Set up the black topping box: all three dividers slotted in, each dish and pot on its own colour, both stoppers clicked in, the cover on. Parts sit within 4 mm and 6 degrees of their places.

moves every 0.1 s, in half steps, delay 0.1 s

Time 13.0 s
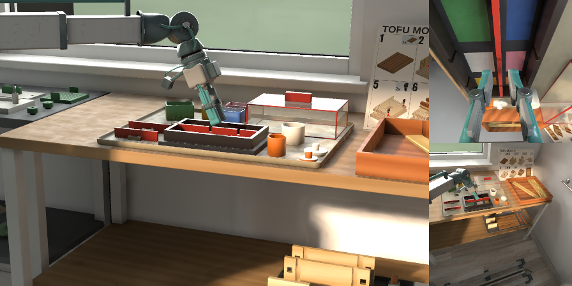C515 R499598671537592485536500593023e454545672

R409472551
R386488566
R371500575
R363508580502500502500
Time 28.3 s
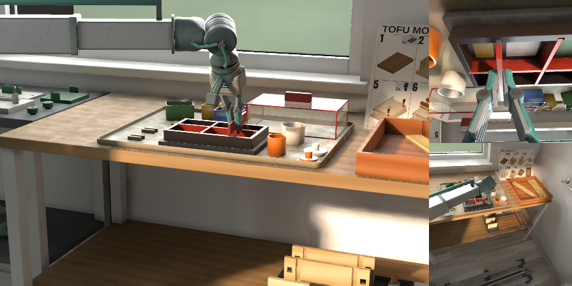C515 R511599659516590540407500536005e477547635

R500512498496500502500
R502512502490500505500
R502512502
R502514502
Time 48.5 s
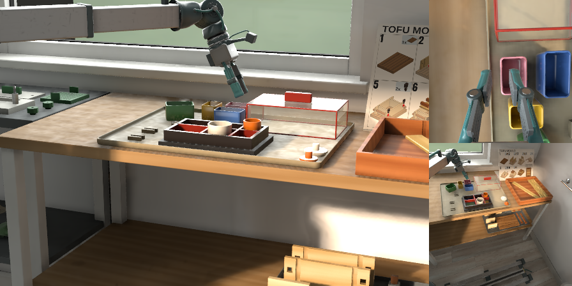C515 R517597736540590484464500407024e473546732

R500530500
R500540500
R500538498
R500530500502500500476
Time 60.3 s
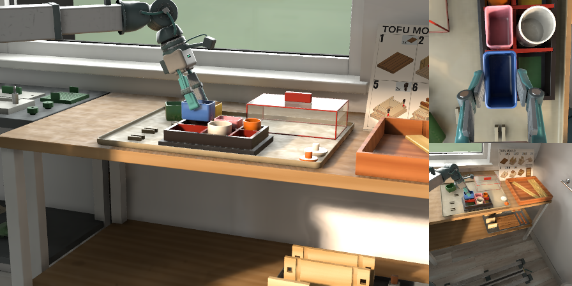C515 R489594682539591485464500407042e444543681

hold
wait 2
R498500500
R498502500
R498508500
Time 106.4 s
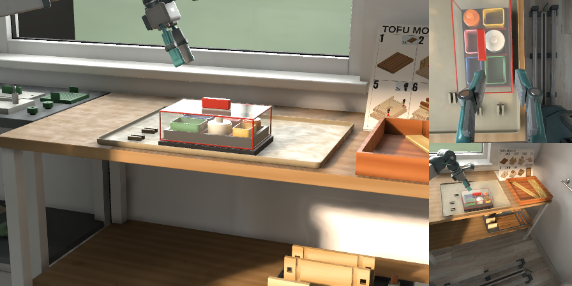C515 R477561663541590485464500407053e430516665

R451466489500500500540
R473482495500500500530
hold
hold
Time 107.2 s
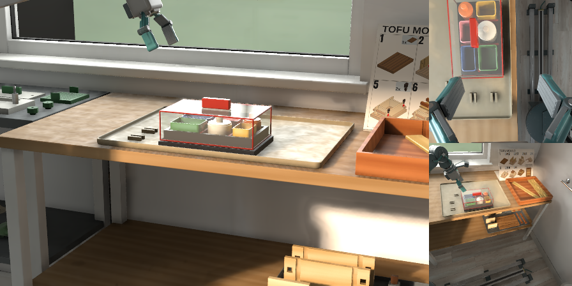C515 R470557662541590485464500407096e424512664

hold
hold
hold
hold
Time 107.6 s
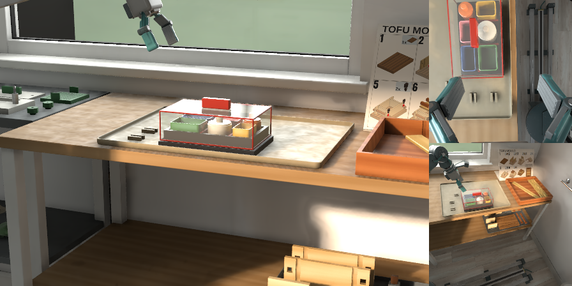C515 R470557662541590485464500407096e424512664

done
